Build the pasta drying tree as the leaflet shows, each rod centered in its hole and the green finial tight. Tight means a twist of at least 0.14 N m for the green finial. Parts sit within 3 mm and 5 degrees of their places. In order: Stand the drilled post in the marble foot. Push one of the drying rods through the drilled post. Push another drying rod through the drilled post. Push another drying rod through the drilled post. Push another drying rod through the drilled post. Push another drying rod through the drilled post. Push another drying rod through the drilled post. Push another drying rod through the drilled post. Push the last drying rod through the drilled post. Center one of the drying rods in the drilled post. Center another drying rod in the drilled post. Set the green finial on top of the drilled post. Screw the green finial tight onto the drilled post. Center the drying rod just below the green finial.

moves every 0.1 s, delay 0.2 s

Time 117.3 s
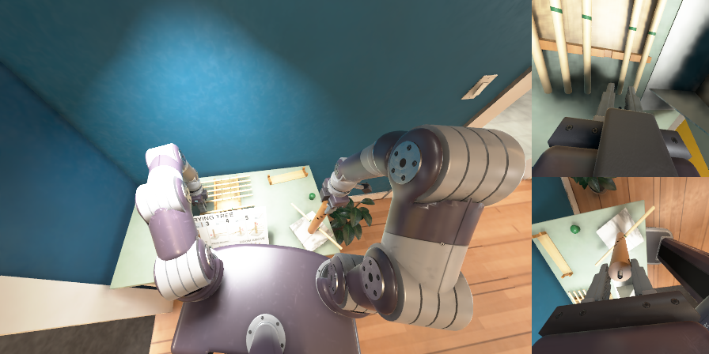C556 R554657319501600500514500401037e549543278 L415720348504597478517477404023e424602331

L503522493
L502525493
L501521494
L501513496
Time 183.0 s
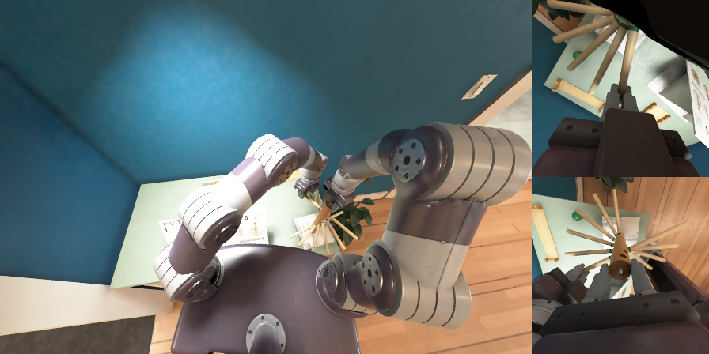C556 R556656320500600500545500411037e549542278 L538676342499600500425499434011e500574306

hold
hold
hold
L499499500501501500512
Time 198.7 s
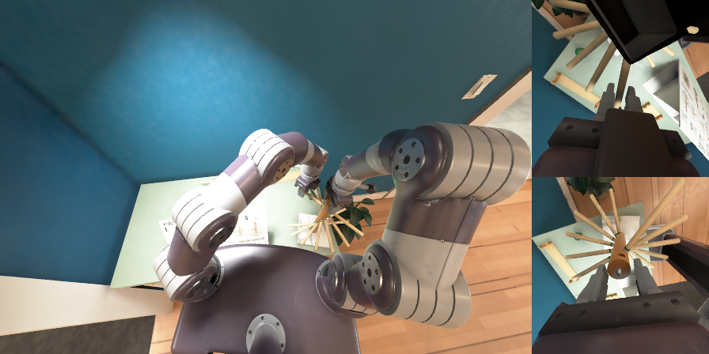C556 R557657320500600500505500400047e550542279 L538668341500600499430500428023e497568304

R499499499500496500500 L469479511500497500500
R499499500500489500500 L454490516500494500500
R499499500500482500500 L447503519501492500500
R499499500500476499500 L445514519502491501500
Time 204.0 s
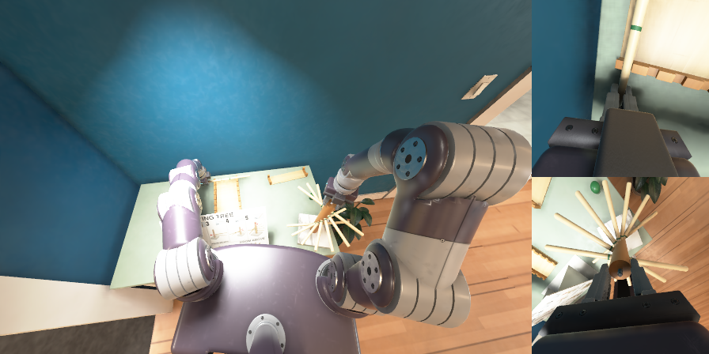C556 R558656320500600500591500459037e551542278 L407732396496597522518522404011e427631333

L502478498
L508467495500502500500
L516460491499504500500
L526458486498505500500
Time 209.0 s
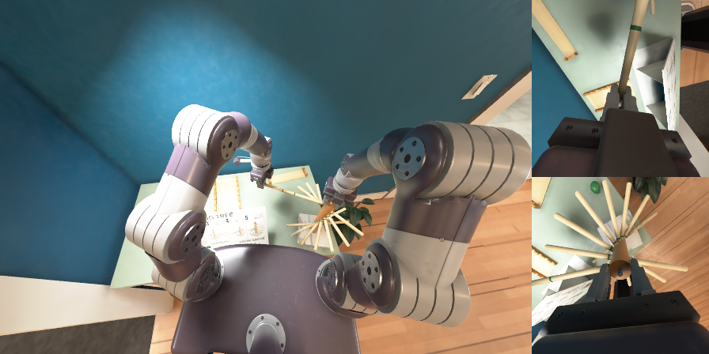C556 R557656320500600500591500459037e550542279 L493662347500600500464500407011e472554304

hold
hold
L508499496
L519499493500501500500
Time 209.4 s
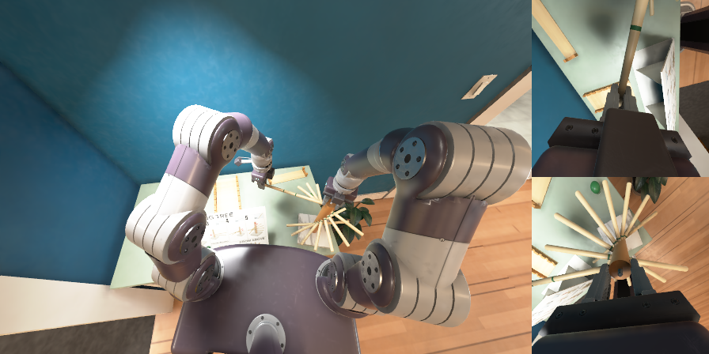C556 R557656320500600500591500459037e550542279 L494662347500600500464500407011e472554304

L529499489
L535499485
L539499483
L540500483
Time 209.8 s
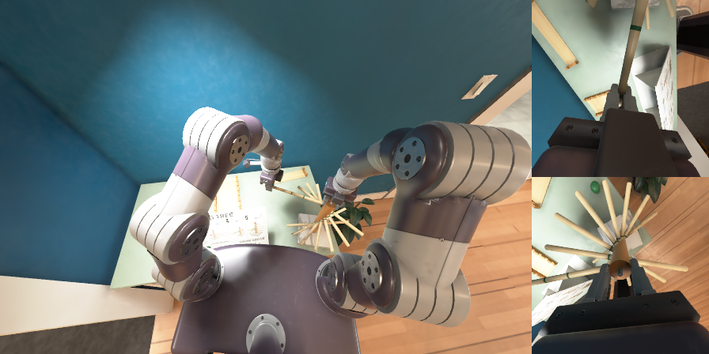C556 R557656320500600500591500459037e550542279 L504662343500600500463500407011e476555302

L541500483
L539499483
L533499486
L525499489
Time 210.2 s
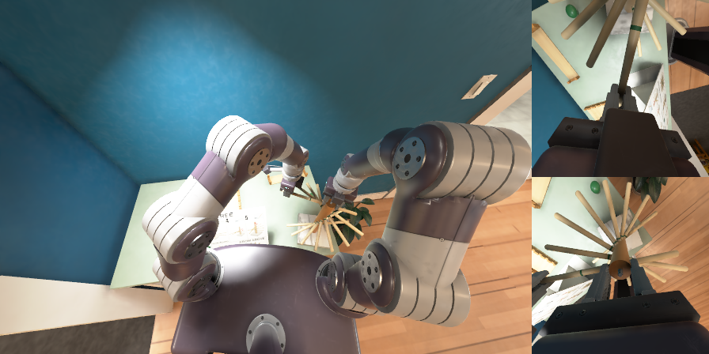C556 R557656320500600500591500459037e550542279 L520662337499600500463500407011e486557299

L514499493
hold
hold
hold
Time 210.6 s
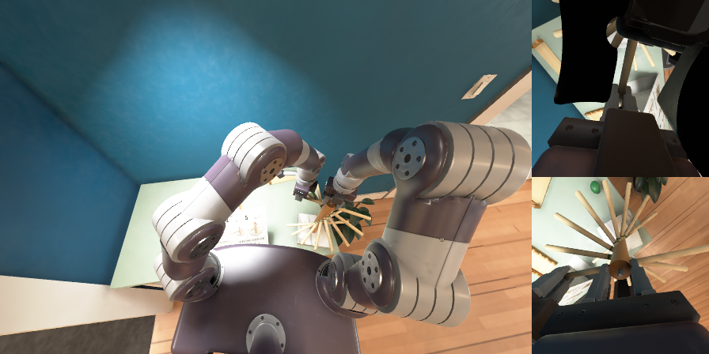C556 R557656320500600500591500459037e550542279 L531662332500600500463500407011e491559297

hold
L499499499500500500513
hold
hold
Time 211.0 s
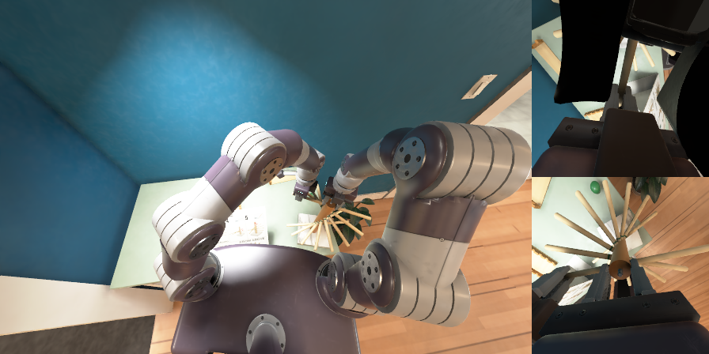C556 R557656320500600500591500459037e550542279 L531662332500600500463500407011e491559297

hold
L499498499
L499490499
L499481498
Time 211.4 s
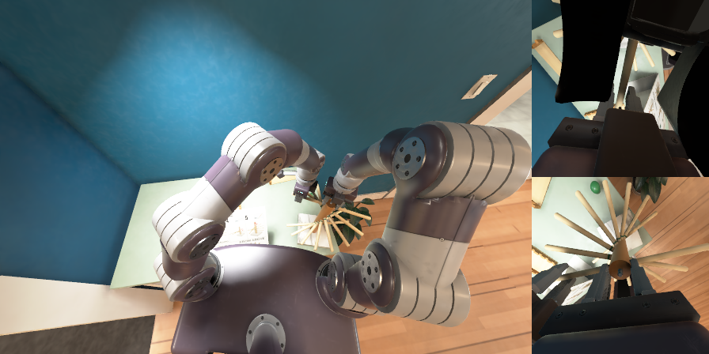C556 R557656320500600500591500459037e550542279 L531662332500600499463499407024e491559297

L495478492500499500500
L490480484499497500500
L485493473497490500500
L482509464495483499500
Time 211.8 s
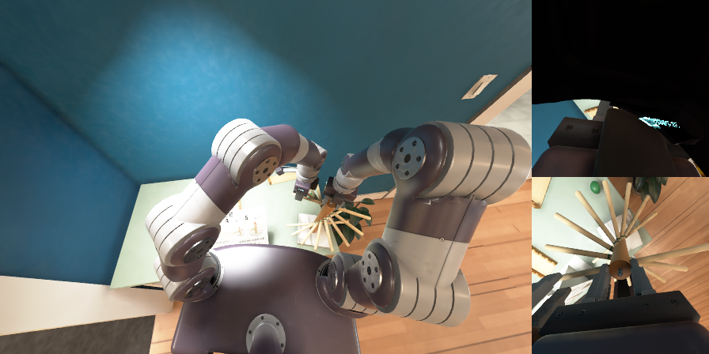C556 R557656320500600500591500459037e550542279 L530655330500600500464500407024e489555295

L485527464493477499500
L491540469492473500500
L497547478491471501500
L503550485491471501500
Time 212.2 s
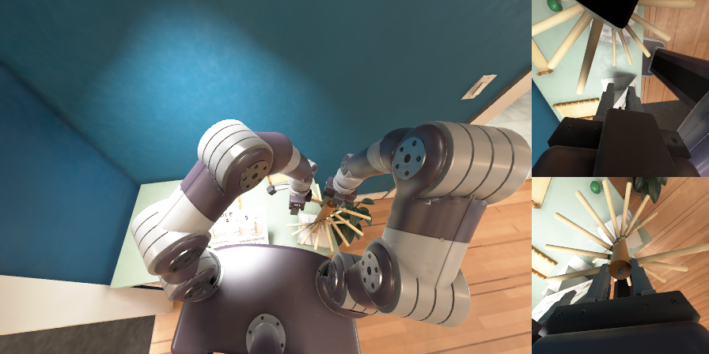C556 R557656320500600500591500459037e550542279 L524659317502600493487493401024e486552291

L507551492491475500500
L509547496493481499500
L507535498496489499500
L504525498
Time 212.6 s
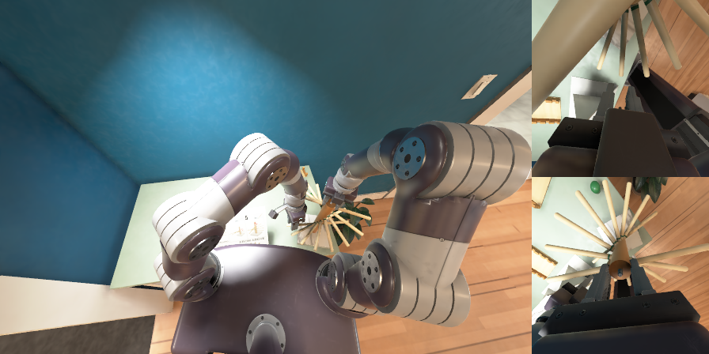C556 R557656320500600500591500459037e550542279 L526684310507598480532479408024e494565298

Re500500499 L502514498500499498500e507510506
L500505498
L499501499
L500500499
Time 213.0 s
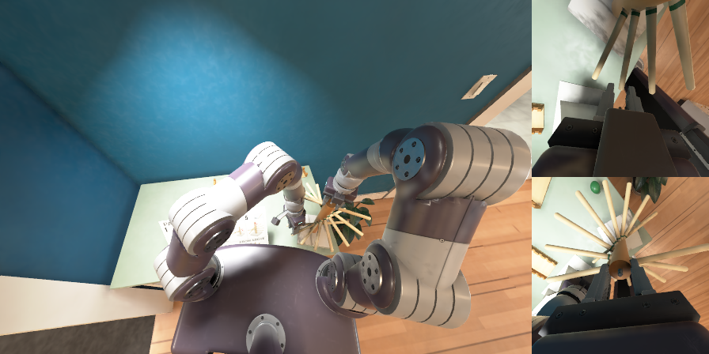C556 R557656320500600500591500459037e550543279 L528693309509597478538476411024e499575303

L500500499500500500500
hold
hold
hold
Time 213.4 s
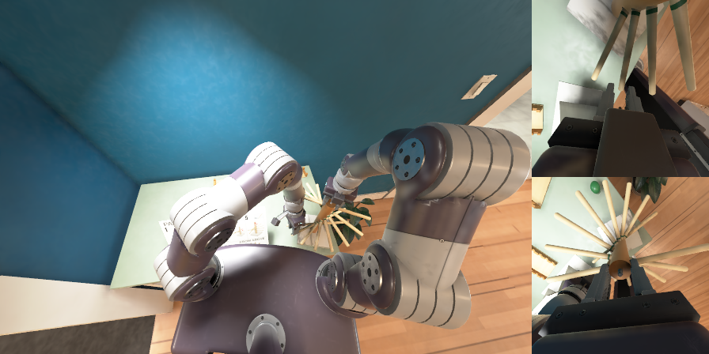C556 R557656320500600500591500459037e550543279 L528694309509597478538476411024e499576303

Re499504495 L500508497500498500500
L502516494500497500500
L502517493
R499499499 L501515494
L500510497
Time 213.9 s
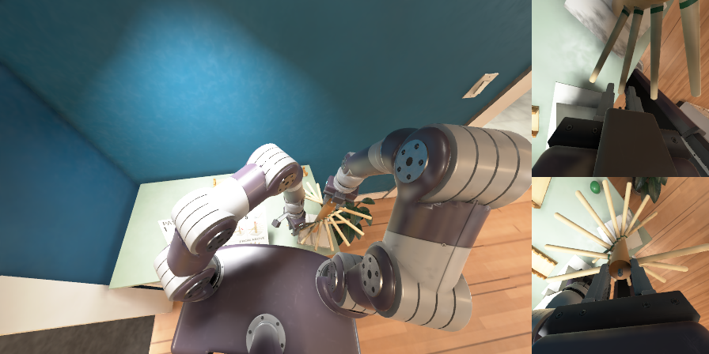C556 R557654320500600500591500459037e550542277 L528696308509597478540476411024e500577303

L499504498
L499501499
hold
hold
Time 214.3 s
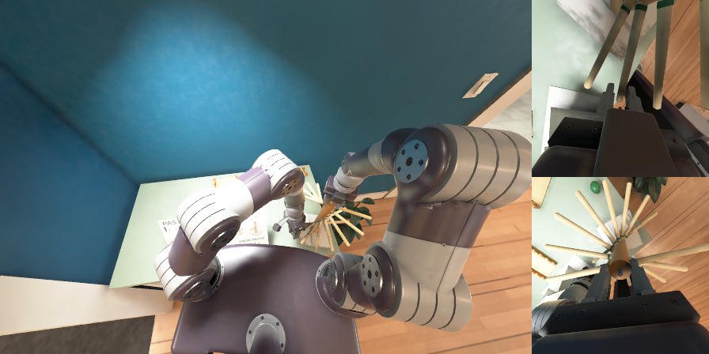C556 R557654320500600500591500459037e550542278 L529701307510597478540476412024e502581303

L499499499500500500484
hold
hold
hold
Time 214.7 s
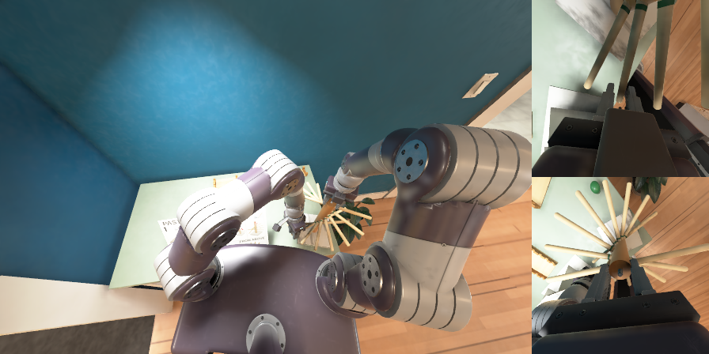C556 R557654320500600500591500459037e550542278 L529701307510597478540476412012e502581303

hold
L498499499501500500496
L497499498
hold
hold
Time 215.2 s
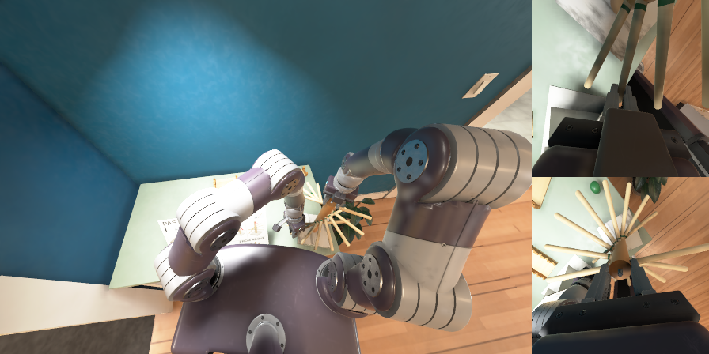C556 R557654320500600500591500459037e550542278 L529701306509597478540476412011e502581303

hold
hold
hold
L499499499500500500513
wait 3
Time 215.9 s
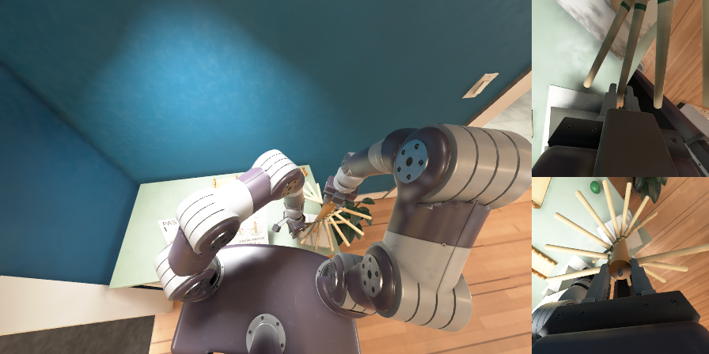C556 R557654320500600500591500459037e550542278 L528701306509597478540476412016e502581303

L499495501
L498486503
L496479502499499499500
L494476501498497500500
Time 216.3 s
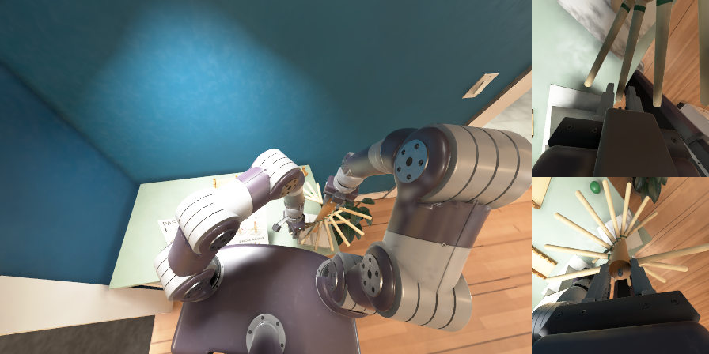C556 R557654320500600500591500459037e550542278 L528700307509597478540476412024e502580303

L494472496494493500500
L495465489488487500500
L504470486484484500500
L519485488483484500500
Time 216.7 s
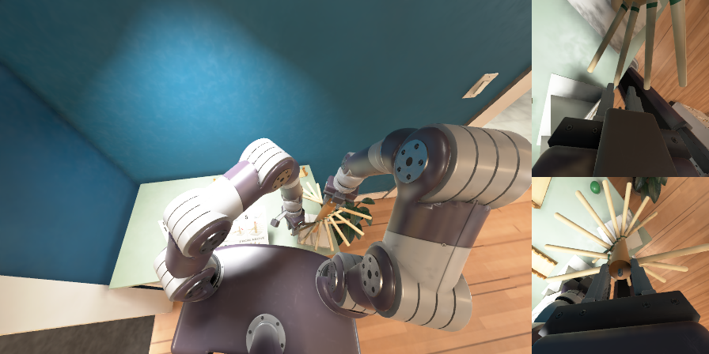C556 R557655320500600500591500459037e550542278 L526688306512595473547470417024e497572302

L523500491486487499500
L516509493492493499500
L507511493
L502507495
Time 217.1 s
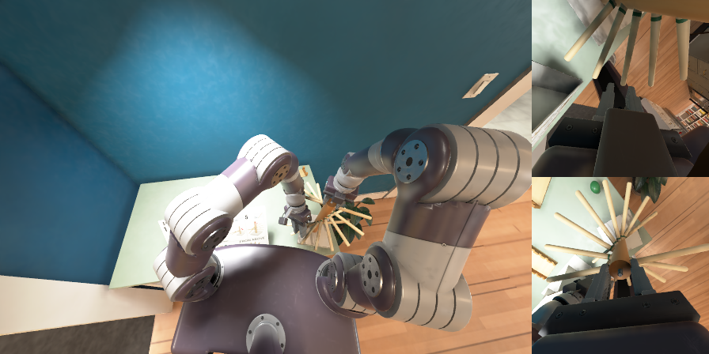C556 R557654320500600500591500459037e550542277 L533683301520588456562455437024e496571304

L500502497
L499501498
hold
hold
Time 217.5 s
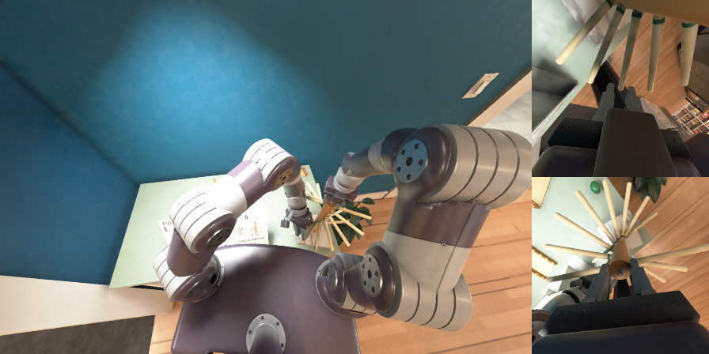C556 R557655320500600500591500459037e550542278 L534686300520587455563453438024e498575304

hold
L502507494500498500500
L504514489500497500500
L504516489
L503514491
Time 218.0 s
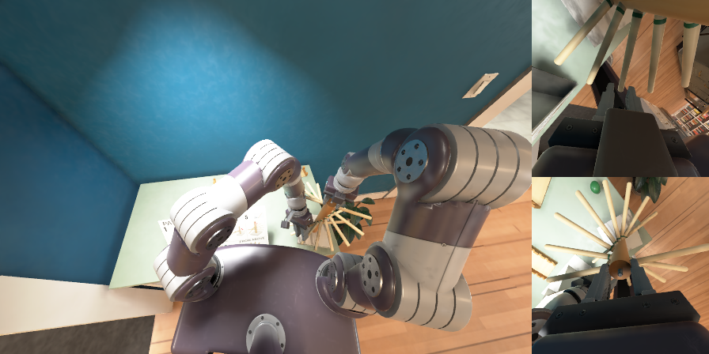C556 R557655320500600500591500459037e550542278 L535687300520587455563453438024e499576304

L501509494
L500504497
hold
hold
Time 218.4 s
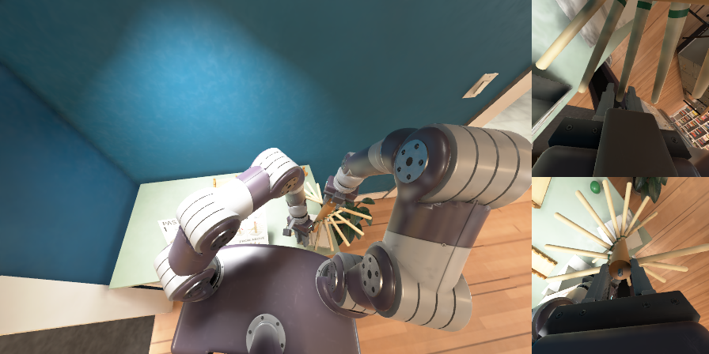C556 R557654320500600500591500459037e550542278 L536694295521587456565454439024e501581303

hold
L499499499500500500484
hold
hold
hold
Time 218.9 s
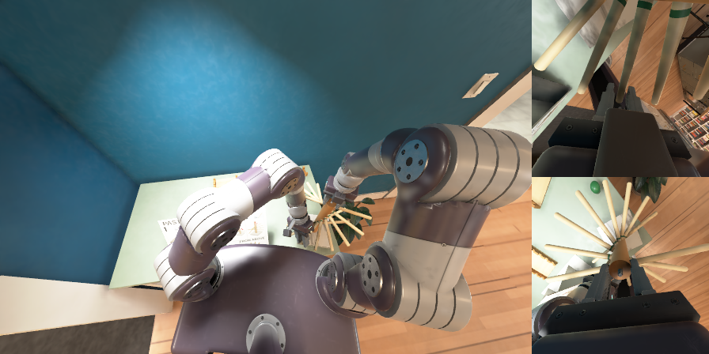C556 R557654320500600500591500459037e550542278 L537694295521587456565453439022e502581303

hold
L498499498500500499496
hold
L498499499
hold
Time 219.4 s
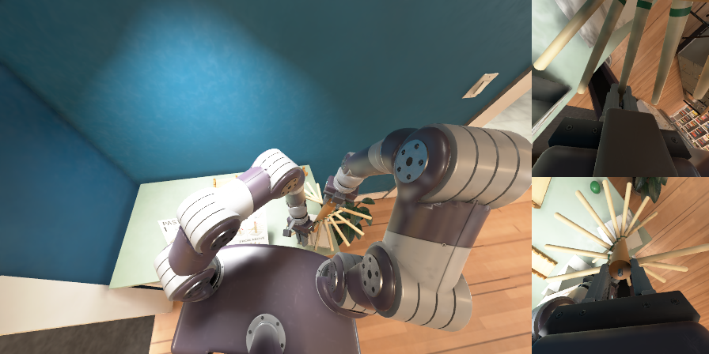C556 R557654320500600500591500459037e550542278 L536694295522587455564453439011e502581303

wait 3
R499499499500500500519 L499499499500499500513
hold
hold
L499500500
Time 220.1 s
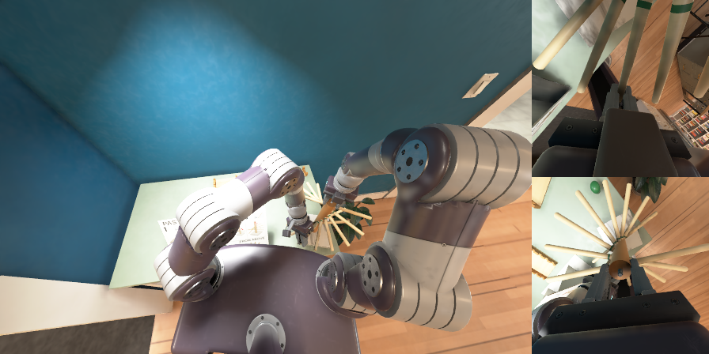C556 R557654320500600500591500459037e550542278 L536694295522587455564453439011e501581303

R499493499 L498495502
R499483499 L496486506
R498476498 L493478509
R498472498 L489473510
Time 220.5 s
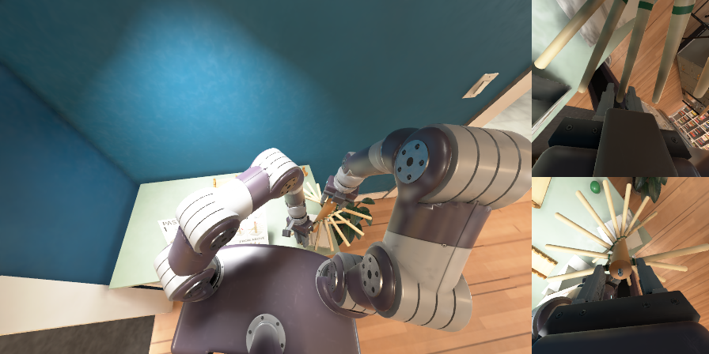C556 R557654320500600500591500459056e550542277 L536694295522587455565453440024e501580303

R500473503500501499500 L482468511
R502476513500502499500 L474463510
R504485526500503500500 L467461509
R507499539500504500500 L464463506
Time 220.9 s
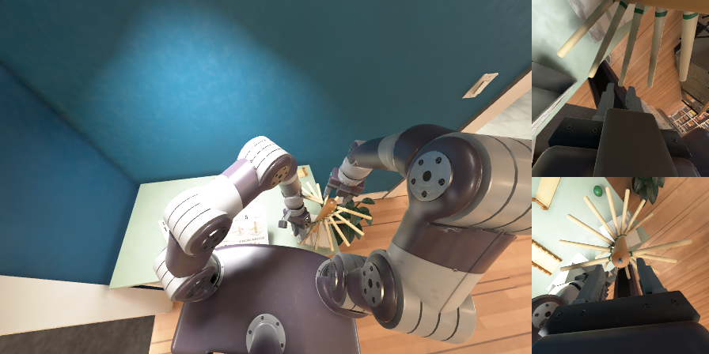C556 R557642321500600500591500459056e548538270 L531682300522587456565453440024e494571304

R509514546500506500500 L468469503
R509525547500507500500 L476478502500501501500
R509532545501508500500 L486487500
R509536541502509500500 L494494499
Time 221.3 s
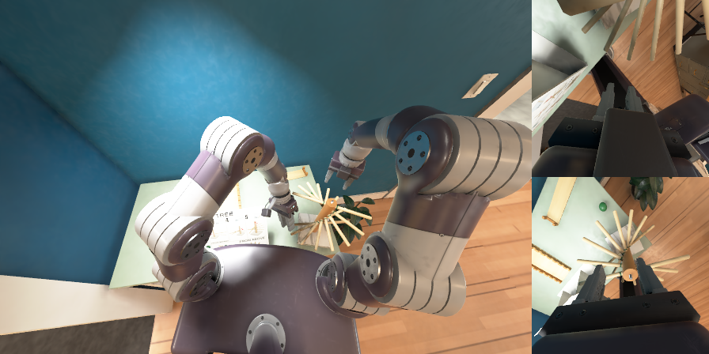C556 R561641337500600499588500453056e551542283 L517666304523587456565453440024e481557301

R508540538502509499500
R508542535501509499500
R507544533501509500500
R507547530501510501500
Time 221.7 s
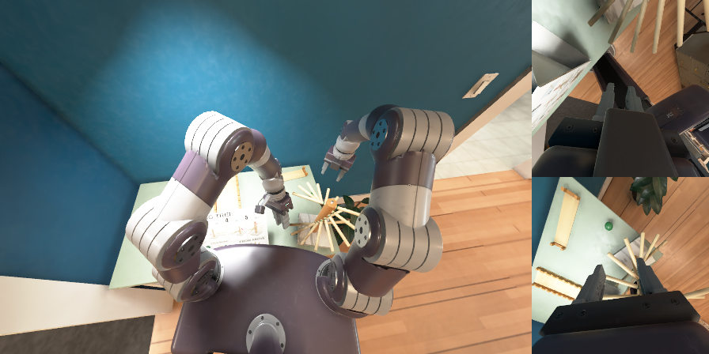C556 R564657355500600499581500442056e555555303 L513663304522587456564453439024e478555299

R504549525500512502500
R500551519498513504500e509545532 Le500501500
R498553514496514506500e510550528
R497556509496514507500e510556521 Le501500502
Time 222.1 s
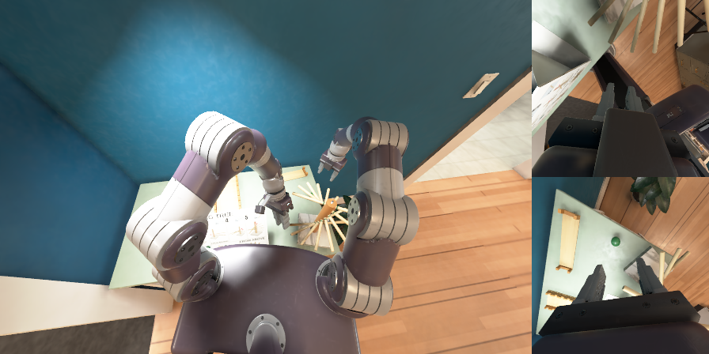C556 R567678369498600497571500430056e559574319 L513663304522587456565453439024e478555299

R497556503496512507500e510557515
R499553496496509506500e511551510
R499546492498506504500e507542505 Le500501502
R497533493500503502500
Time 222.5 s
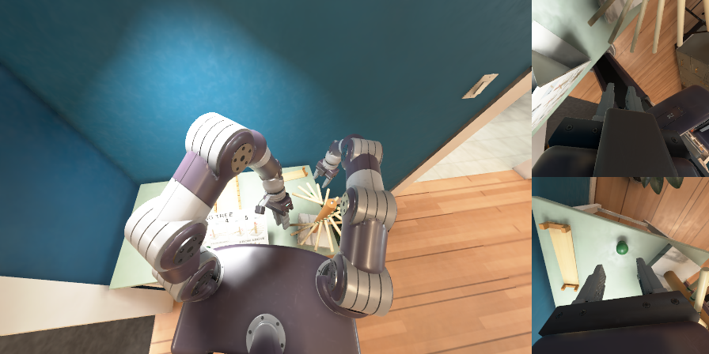C556 R566702373487599491556500417056e563597328 L514663304522587456565453439024e478555298

R497521495
R497510498
R498503499
R499500499
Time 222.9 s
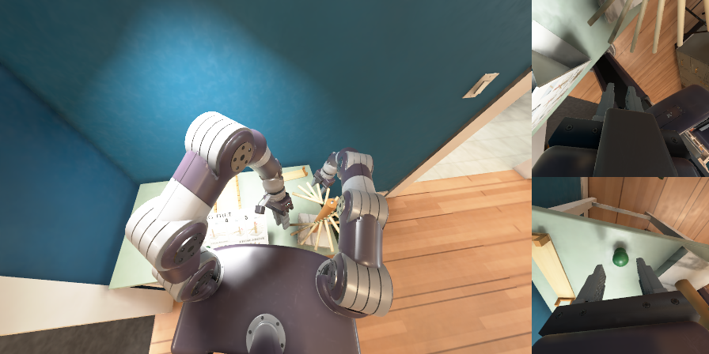C556 R566718371482598489551500414056e565611330 L513663304522587456565453439024e478555298

hold
hold
R496507497
R493516496
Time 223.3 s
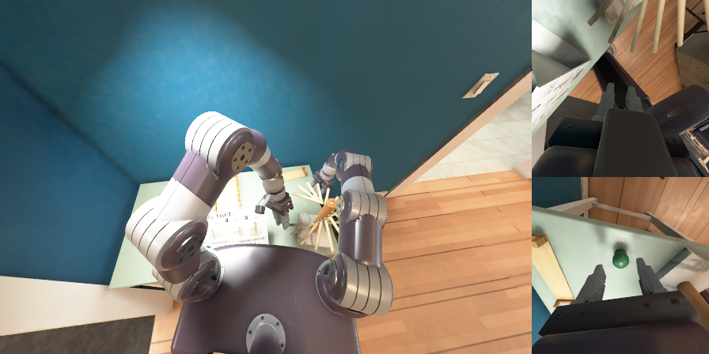C556 R565719371482598489551500414056e565612330 L513663304522587456565453439024e478555299

R493521496
R494521496
R495519496
R496516497
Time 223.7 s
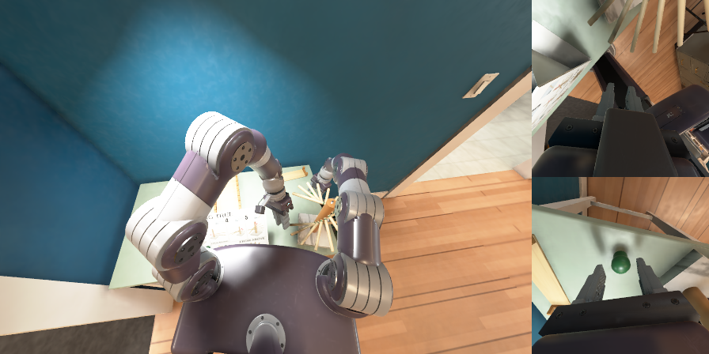C556 R563726369482598489551500414056e564617330 L513663304522587456565453439024e478555299

R498510498
R499503499
hold
R499499499
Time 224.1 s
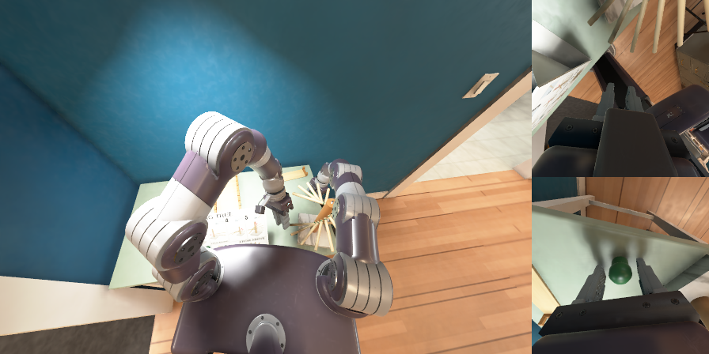C556 R562733368482598489551500414056e563623330 L513663304522587456565453439024e478555299

hold
hold
R500499499500500500470
hold
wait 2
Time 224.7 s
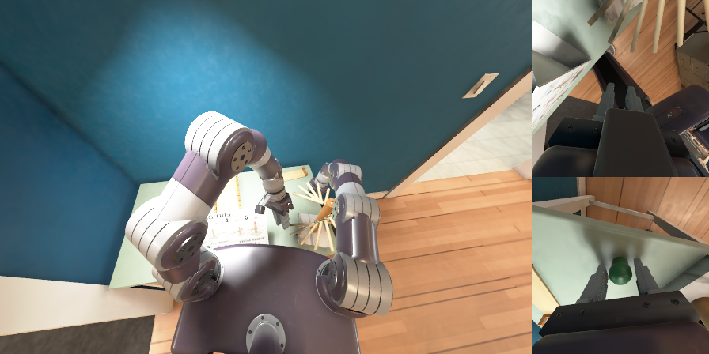C556 R562733368482598489551500414035e563624330 L513663304522587456565453439024e478555299

R499493499
R499482499
R499471500
R499462500500499500500
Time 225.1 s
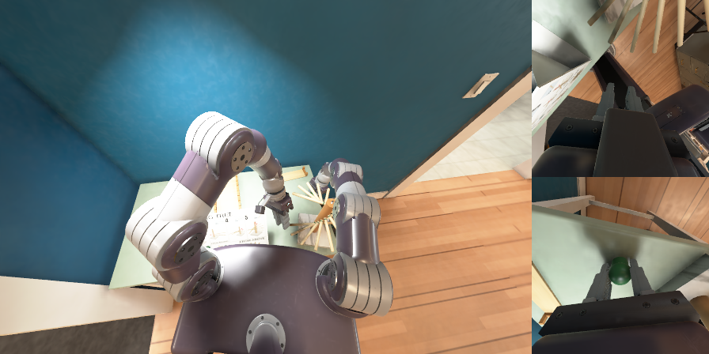C556 R562731368482598490551500414034e563623330 L513663304522587456565453439024e478555298

R501454504500497500500
R504446509499495501500
R508442508499494500500
R510442501500493500500
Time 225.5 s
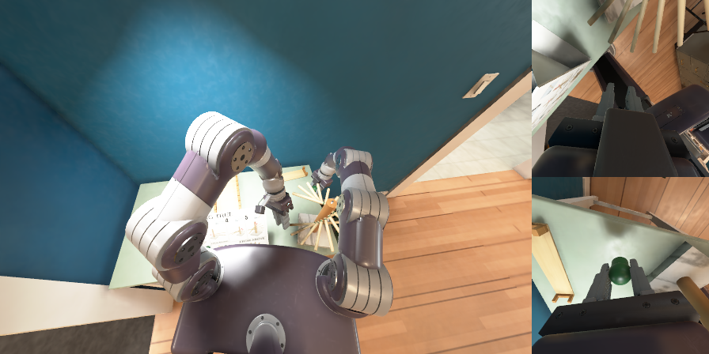C556 R562713370482598490554501416034e563607330 L513663304522587456564453439024e478555299

R509443490500492500500
R507444478499491500500
R504446469499490500500
R501449464499490500500
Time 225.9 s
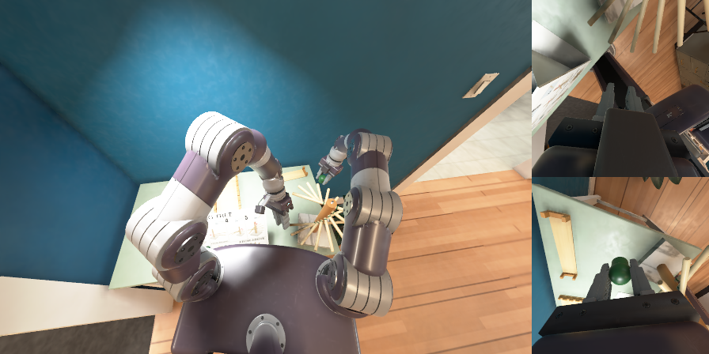C556 R566691370483598489561502421034e564588326 L513663303522587456564453440024e478555298

R498452462498491500500
R496453460498491500500
R494455458498491500500
R491456456499491500500
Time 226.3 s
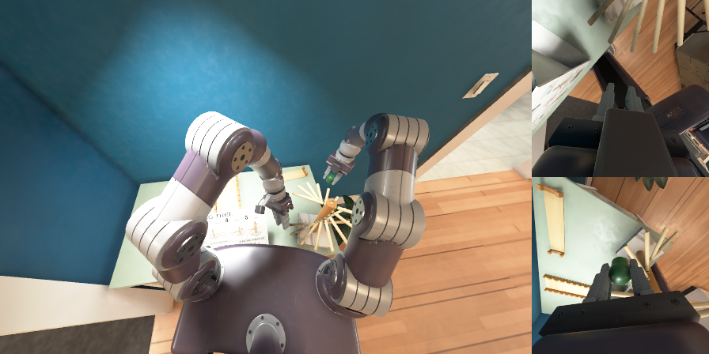C556 R567666354486598487573502432034e562565314 L513663304522587456564453440024e478555299

R488459455498493500500
R485462453498495500500
R483468455498496500500
R480476459
